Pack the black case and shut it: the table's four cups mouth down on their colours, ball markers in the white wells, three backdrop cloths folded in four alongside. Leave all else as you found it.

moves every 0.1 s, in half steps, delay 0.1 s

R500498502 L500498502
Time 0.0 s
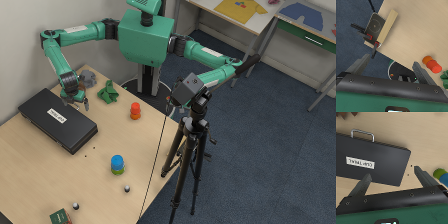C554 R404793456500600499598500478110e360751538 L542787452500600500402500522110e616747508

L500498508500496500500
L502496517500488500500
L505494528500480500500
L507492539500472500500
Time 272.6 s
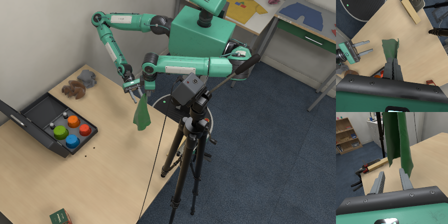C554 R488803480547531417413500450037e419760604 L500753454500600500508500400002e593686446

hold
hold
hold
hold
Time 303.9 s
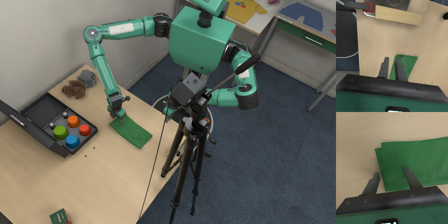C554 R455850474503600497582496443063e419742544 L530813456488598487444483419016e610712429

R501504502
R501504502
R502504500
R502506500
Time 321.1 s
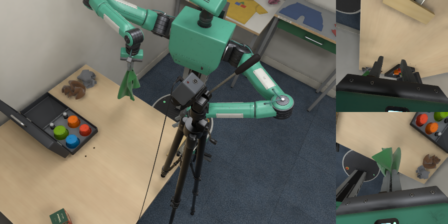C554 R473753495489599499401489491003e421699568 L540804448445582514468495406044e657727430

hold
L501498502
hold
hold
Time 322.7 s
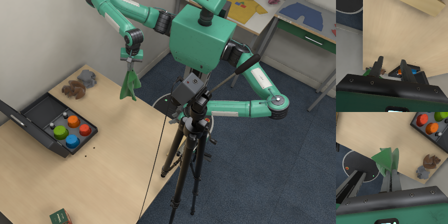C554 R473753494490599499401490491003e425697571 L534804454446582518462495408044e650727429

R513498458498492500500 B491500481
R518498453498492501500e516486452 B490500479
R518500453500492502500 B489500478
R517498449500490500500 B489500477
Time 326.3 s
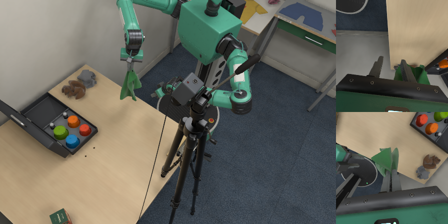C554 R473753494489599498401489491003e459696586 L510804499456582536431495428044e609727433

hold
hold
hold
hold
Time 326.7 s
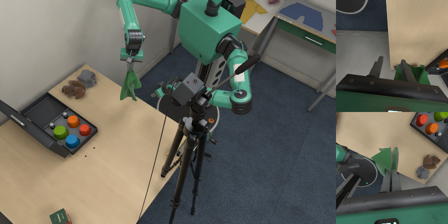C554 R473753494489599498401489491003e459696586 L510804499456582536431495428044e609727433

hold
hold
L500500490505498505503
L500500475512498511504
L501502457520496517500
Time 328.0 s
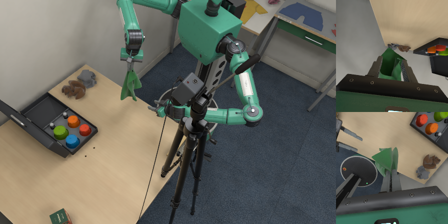C554 R473753494489599498401489491003e459696587 L504805476430544556438500422048e633759435

L478494480514496518500
L488496491
L496498499503498505500
hold
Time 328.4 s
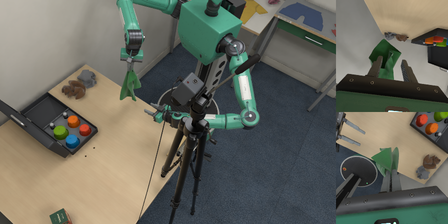C554 R473753494489599498401489491003e459696587 L500804472424531557440500420048e633766437

hold
hold
L500498502
L497496503
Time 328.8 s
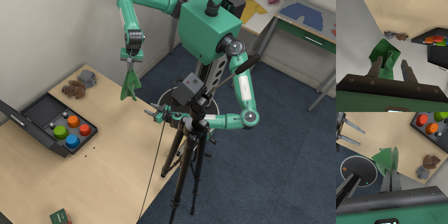C554 R473753494489599498401489491003e459696586 L500804472424531557440500420048e633767437

L497496505
hold
hold
hold
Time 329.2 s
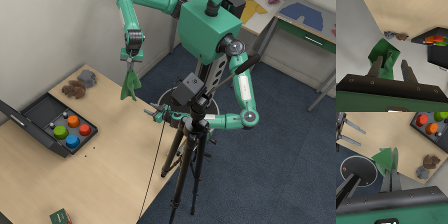C554 R473753494489599499401489491003e459696586 L500804472424531557440500420048e633767437

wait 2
L492496506500508500500
L481496510500514500497
L470492513501522502500
L466492514503526503500
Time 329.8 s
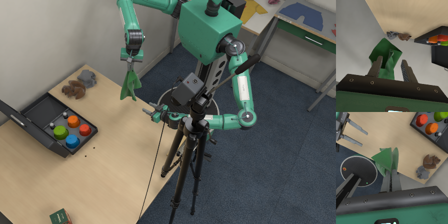C554 R473753494489599499401489491003e459696586 L496803474429530564433500426045e627768437

L465492516503530503497e425510502
L465492516501530502495e420508505
L468494519501526502500e430508507
L472498522501520502500
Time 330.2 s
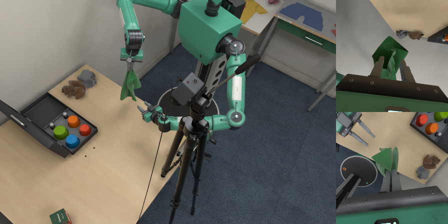C554 R473753494489599498401489491003e459695586 L489802477443527578419500441040e613770438

L476500523501512502500
L480502522500504500500
L483504525
L485506525
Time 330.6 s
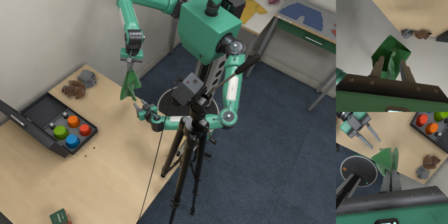C554 R473753494489599499401489491003e459696586 L485803481448526581416500446040e606772439

L485508527
L485506527
L485506527
L485506525
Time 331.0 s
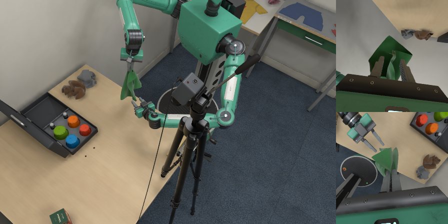C554 R473753494489599498401489491003e459696587 L481805486448526581416500446040e602774440

L488504522
L490502516
L495500511
hold
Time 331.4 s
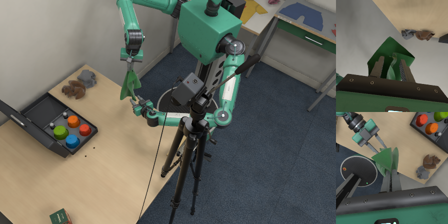C554 R473753494489599498401489491003e459696587 L479806489448526581416500446040e600775441

hold
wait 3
L502498500
hold
hold
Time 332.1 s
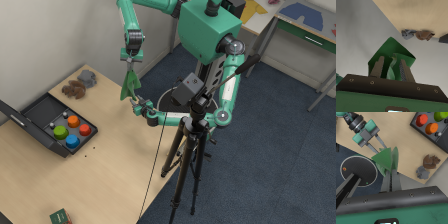C554 R473753494489599498401489491003e459696587 L479806489447526581416500445040e600775441

hold
R501498502500496500500 L505496497
R501498502500494500500 L510494492500502500500
R501498502500490500500 L514492485500504500500
R500498502500486500500 L515490481500504500497
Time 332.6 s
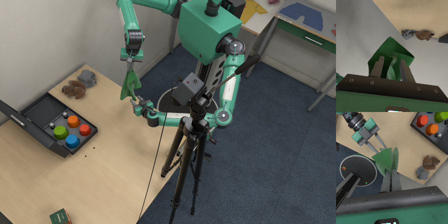C554 R473753494489599498401489488003e459696587 L481805488448526581416500446040e602774441

R499498504500484500500 L516490479500506500500
R501498504500486500500 L517490480
R501498504500486500500 L517488482500506500500
R501498502500486500500 L517486484500506500500
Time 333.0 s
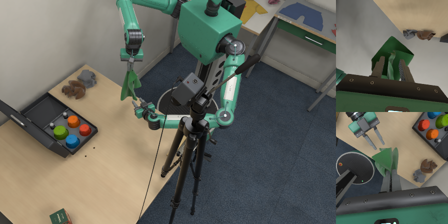C554 R473753494489599497403489478003e458697587 L484804483451526583414500449037e603773440

R501498502500484500500 L514482487500508500500
R501500502500484498500 L513480489498512500497
R501498504500486498500 L512476495498516500500
R499498504500486500500 L510472500496520499500e471480499
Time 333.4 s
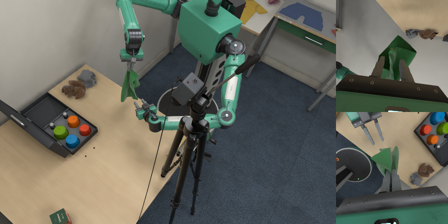C554 R473753494490599497406490467003e458698587 L487800480457527586410500455034e602770439

R499498504500484500500 L510470502496520499500e469476499
R501498502500484500500 L510468502496520499497e469474499
R501498502500486500500 L510472502496520499500
R501498502500486500500 L510470502498520500500
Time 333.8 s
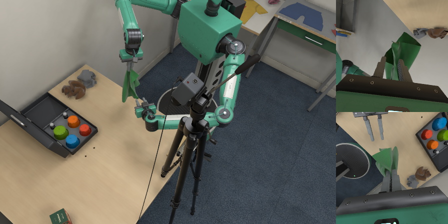C554 R473753494491599496410490457003e457698588 L489794479470529591405500468031e597765439

R501498504500488500500 L510474502498516500500
R501498504500490500500 L507480504498512500500
R501498502
L501494502
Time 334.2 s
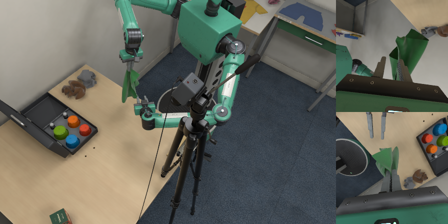C554 R473753494491599495414490450003e457699588 L490790480480531593402500479031e594763439

hold
hold
hold
hold
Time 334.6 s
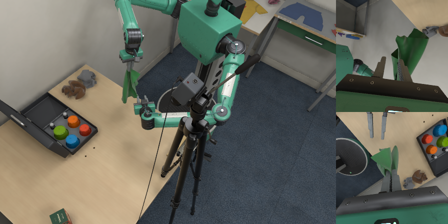C554 R473753494491599495414490450003e457699588 L490790479480531593402500479031e594763439

R501498504
R500498506
hold
hold
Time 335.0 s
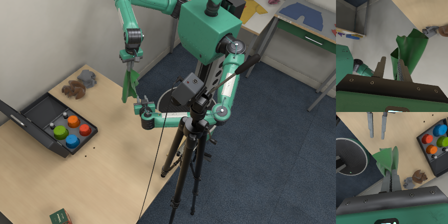C554 R473753495491599495414490450003e457699588 L490790479480531593402500479031e594763439

hold
hold
hold
hold
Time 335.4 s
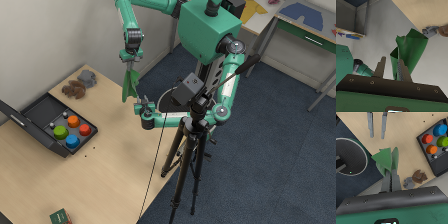C554 R473753495491599495414490450003e457699588 L490790479480531593402500479031e594763439

hold
hold
hold
hold
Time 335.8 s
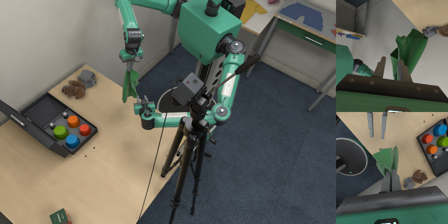C554 R473753495491599495414490450003e457699588 L490790479480531593402500479031e594763439

hold
hold
hold
hold
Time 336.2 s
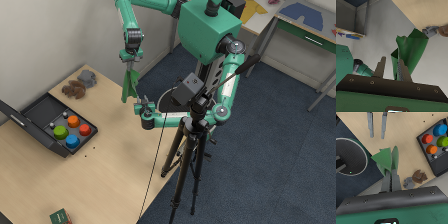C554 R473753495491599495414490450003e457699588 L490790479480531593402500479031e594763439

L500500510
L498502518
L495506528
L492506531500500500503
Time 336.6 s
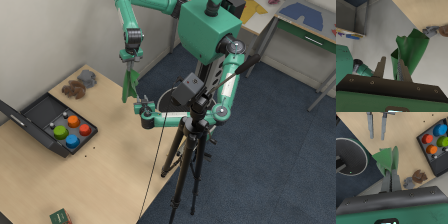C554 R473753495491599495414490450003e457699588 L490790481480531593402500479031e594764439

L491508535
L491506535
L492506533
L493504529
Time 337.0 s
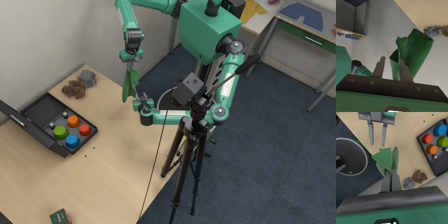C554 R473753495491599495414490450003e457699588 L488792488480531593402500479034e592766440

L491506527
L488504524
L487502519
L488500516
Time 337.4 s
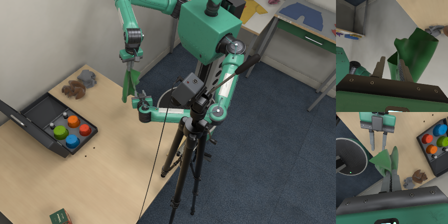C554 R473753495491599495414490450003e457699588 L486794493480530593402500479034e590767441

L487498509
L486496505
L489494501
L493494502
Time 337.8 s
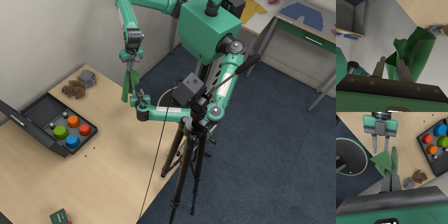C554 R473753495491599495414490450003e457699588 L483793494480530593402500479034e587767442

hold
hold
hold
hold
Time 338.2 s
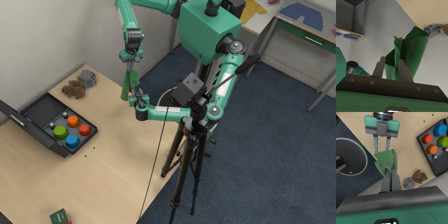C554 R473753495491599495414490450003e457699588 L482793494480530593402500479034e587767442

hold
hold
hold
hold
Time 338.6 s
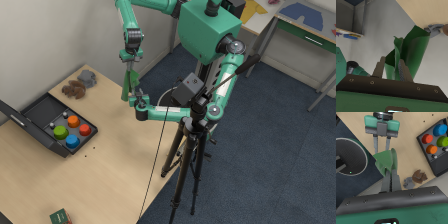C554 R473753495491599495414490450003e457699588 L482793494480530593402500479034e587767442

hold
hold
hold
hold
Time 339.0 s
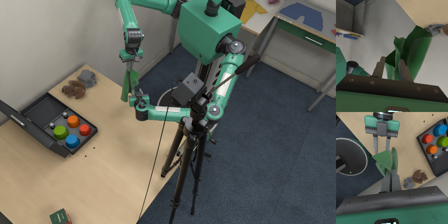C554 R473753495491599495414490450003e457699588 L482793494480530593402500479034e587767442

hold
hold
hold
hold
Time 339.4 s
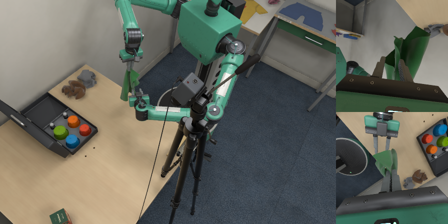C554 R473753495491599495414490450003e457699588 L482793494480530593402500479034e587767442

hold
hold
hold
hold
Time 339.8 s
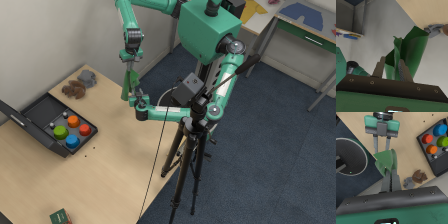C554 R473753495491599495414490450003e457699588 L482793494480530593402500479034e587767442

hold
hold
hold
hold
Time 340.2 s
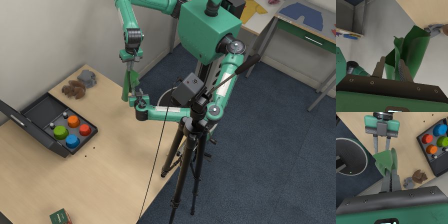C554 R473753495491599495414490450003e457699588 L482793494480530593402500479034e587767442

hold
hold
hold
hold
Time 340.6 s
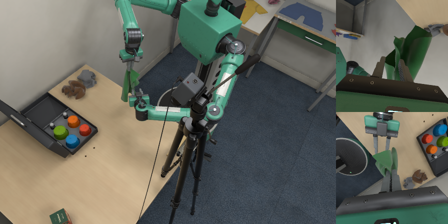C554 R473753495491599495414490450003e457699588 L482793494480530593402500479034e587767442

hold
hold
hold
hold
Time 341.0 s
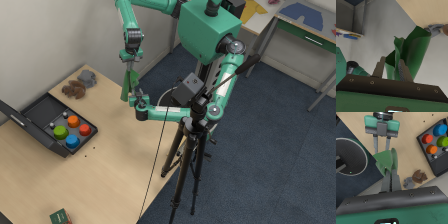C554 R473753495491599495414490450003e457699588 L482793494480530593402500479034e587767442

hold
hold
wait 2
L499494504
L497490505
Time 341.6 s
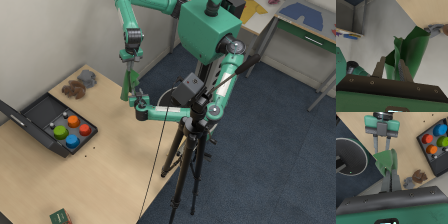C554 R473753495491599495414490450003e457699588 L482793494480530593402500479034e586767442

L494486507
L494484507
L496482507
L498480508
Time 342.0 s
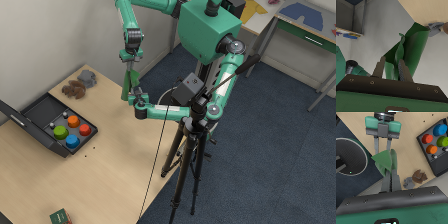C554 R473753495491599495414490450003e457699588 L481790495480531593402500479034e585766443

L498478510e490484500
L500480510e488484499
L500484508e492492500
L500488506e493500502
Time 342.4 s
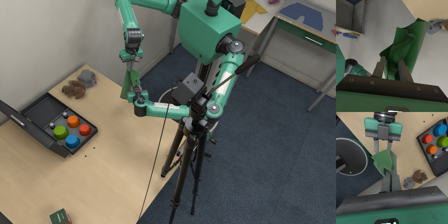C554 R473753495491599495414490450003e457699588 L480787497480531593402500479034e585763442

hold
hold
hold
hold
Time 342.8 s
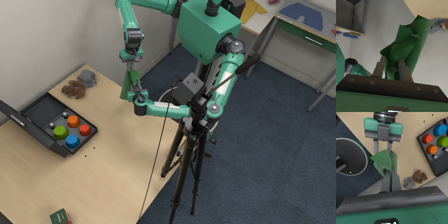C554 R473753495491599495414490450003e457699588 L480786497480531593402500479034e585763442

hold
hold
hold
hold
